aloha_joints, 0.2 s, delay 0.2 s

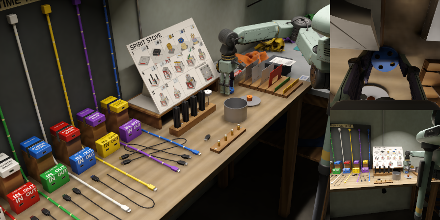R joints 43 101 -82 116 -77 92 -120, 639 118 884, 0 0 -100, 24 -97 0, 52. Torso joints 618. Base. Camera -484 1326 1703, 70 -52 -49, -63 -78 -8
[0.757, 1.761, -1.435, 2.027, -1.338, 1.612, -2.093, 0.43, 0.618, 0.000, 0.000, 0.000]

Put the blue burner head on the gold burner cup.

[0.784, 1.814, -1.348, 1.996, -1.262, 1.668, -2.101, 0.38, 0.618, 0.000, 0.000, 0.000]
